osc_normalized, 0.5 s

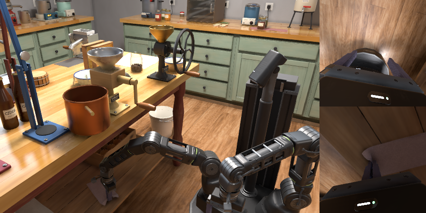R 243 -737 221, -2 -6 -100, -39 -92 6, 4. L 391 -16 587, 0 0 -100, 0 -100 0, 110. Camera 1106 127 1427, -77 -45 -45, -51 86 0

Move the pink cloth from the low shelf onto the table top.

[-0.144, 0.511, 0.244, 0.031, -0.075, 0.219, 0.99, 0.000, -0.001, 0.000, 0.000, 0.000, 0.000, -1.00]
